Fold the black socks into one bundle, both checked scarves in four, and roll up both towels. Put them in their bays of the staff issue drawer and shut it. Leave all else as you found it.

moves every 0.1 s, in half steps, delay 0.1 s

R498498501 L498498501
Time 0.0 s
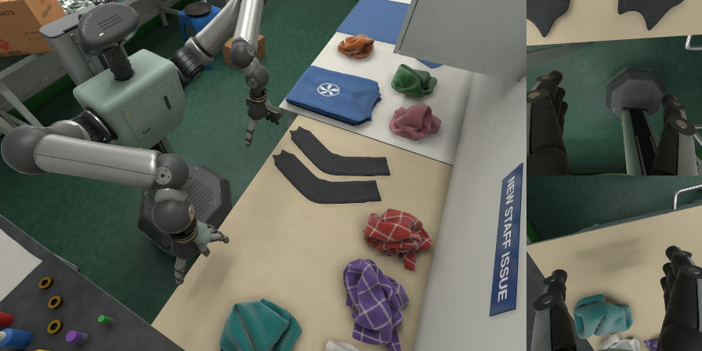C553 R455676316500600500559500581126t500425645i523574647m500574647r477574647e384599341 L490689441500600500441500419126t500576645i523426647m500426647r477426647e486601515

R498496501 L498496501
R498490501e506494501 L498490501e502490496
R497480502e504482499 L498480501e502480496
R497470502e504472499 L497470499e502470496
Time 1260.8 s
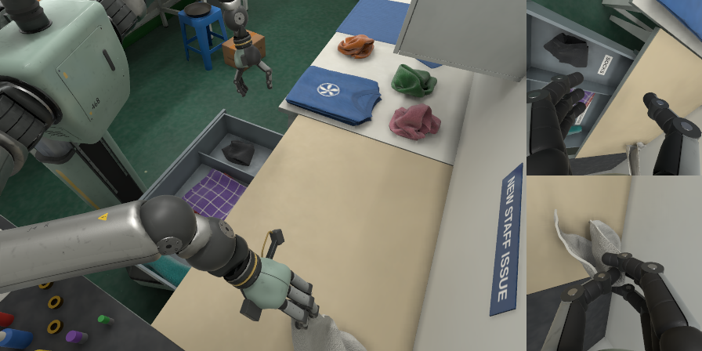C553 R516639279561576478575435486001t500499642i523494641m500518649r477499643e401577272 L487658466523594476596475491080t500549645i523452647m500452647r477452647e426578541

R490452525487486499500r500497498
R490454525487486499500m500477491
R491456523486484500500
R491456523487484502500
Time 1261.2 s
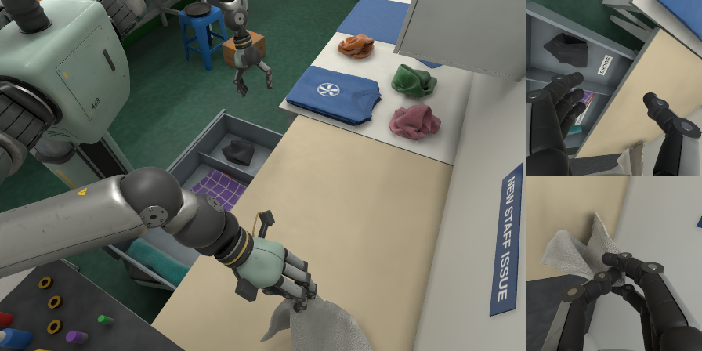C553 R514629284564573478575434501001t500499642i523494641m500518649r477498642e399574272 L487658466523594476596475491080t500549645i523452647m500452647r477452647e426578541

R490454525488486500500r500498499e496478505
R490456525487486499500e496478505
R490456525487486499500e498482504
R489460524488486500500e498484504
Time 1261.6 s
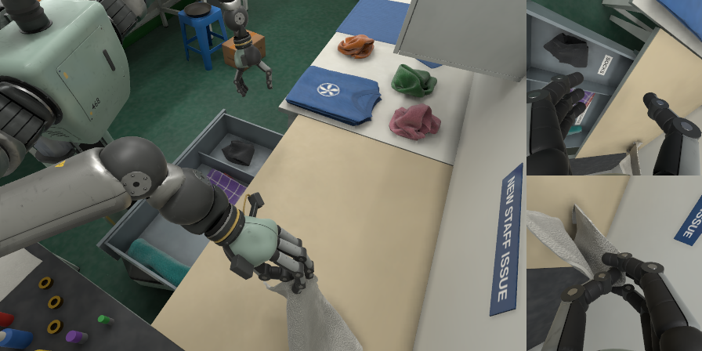C553 R513619289567571478574435516001t500499641i523494641m500518649r477498642e398570273 L487658466523594476596475491080t500549645i523452647m500452647r477452647e426578541

R489460524488486500500
R491462523486486500500
R492462524486484500500
R491464523487484499500
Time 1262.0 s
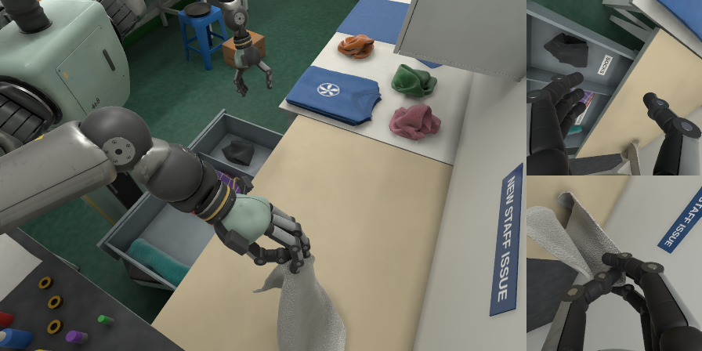C553 R511611295570569478572437530001t500500641i523494641m500518649r477498642e397566273 L487658466523594476596475491080t500549645i523452647m500452647r477452647e426578541

R491466523487486499500
R491468523484484501500
R494468523482482502500
R494468523481482500500
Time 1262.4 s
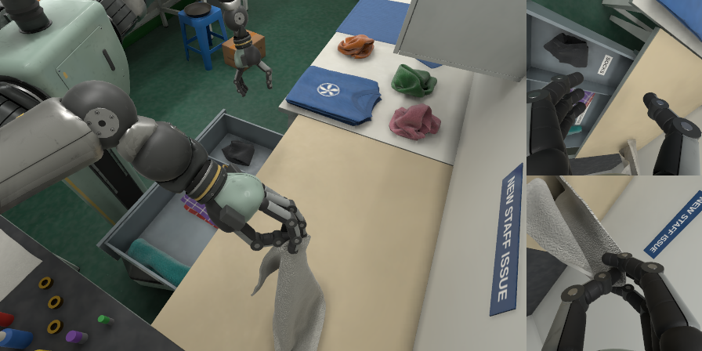C553 R510604300572566480567441545000t500500641i523494641m500518649r477498642e396564274 L487658466523594476596475491080t500549645i523452647m500452647r477452647e426578541

R494468523479480501500
R493470522481480503500
R493470522481482503500e501480509
R493472522479482501500e498480508
